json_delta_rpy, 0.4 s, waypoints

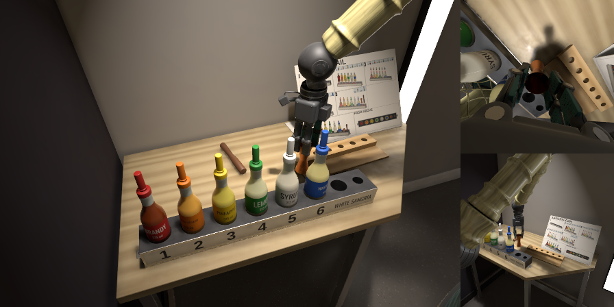R 625 -216 164, 1 0 -100, 29 -96 0, 39. Camera 208 276 623, 68 -40 -61, -55 -84 -6

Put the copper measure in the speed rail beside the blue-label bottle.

{"arm": {"position": {"x": -47.5, "y": -39.6, "z": 38.4}, "rotation": {"roll": -0.2, "pitch": 0.4, "yaw": 15.1}, "grip": 0.00}}
